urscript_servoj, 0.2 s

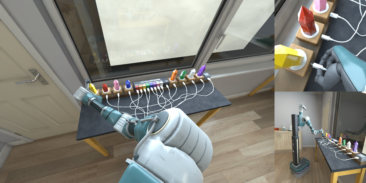R joints 32 8 -3 71 -13 -94 146, 640 -287 47, 62 2 -78, -60 -63 -49, 1, tips 18 35 107, 19 57 108, 6 45 62, -10 43 56, -22 42 51. Torso joints 774. Base. Head -58 48. Camera 96 -69 693, 36 -56 -75, -84 -54 0
servoj([0.5522, 0.1407, -0.0590, 1.2391, -0.2224, -1.6337, 2.5416])
rq_move(252)
set_thumb([0.018, 0.035, 0.107])
set_index([0.019, 0.057, 0.108])
set_middle([0.006, 0.045, 0.062])
set_ring([-0.010, 0.043, 0.056])
set_little([-0.022, 0.042, 0.051])
set_torso([0.774])
set_base([0.000, 0.000, 0.0000])
set_head([-1.0050, 0.8385])

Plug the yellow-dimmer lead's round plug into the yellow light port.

servoj([0.5617, 0.1436, -0.0565, 1.2242, -0.2209, -1.6262, 2.5391])
rq_move(253)
set_thumb([0.020, 0.057, 0.092])
set_index([0.024, 0.035, 0.090])
set_little([-0.021, 0.041, 0.051])
